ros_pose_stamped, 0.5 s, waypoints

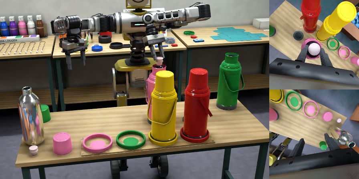R 493 -380 410, 0 0 -100, 59 -81 0, 68. L 385 50 386, 43 20 -88, 42 -91 1, 39. Base. Camera 2063 -329 973, -90 13 -41, 15 99 -1
right_pose: {position: {x: 0.4927, y: -0.3801, z: 0.4095}, orientation: {x: 0.951, y: 0.309, z: 0.002, w: 0.000}}
right_gripper: {position: 0.0680}
left_pose: {position: {x: 0.3846, y: 0.0502, z: 0.3856}, orientation: {x: -0.947, y: -0.208, z: -0.241, w: 0.050}}
left_gripper: {position: 0.0393}
base: {forward: 0.0000, left: 0.0000, turn_left: 0.000}

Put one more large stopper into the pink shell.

right_pose: {position: {x: 0.4929, y: -0.3801, z: 0.4097}, orientation: {x: 0.951, y: 0.310, z: 0.001, w: 0.002}}
left_pose: {position: {x: 0.3828, y: 0.0500, z: 0.3549}, orientation: {x: -0.946, y: -0.211, z: -0.241, w: 0.052}}
left_gripper: {position: 0.0293}
base: {forward: -0.0005, left: 0.0000, turn_left: 0.000}
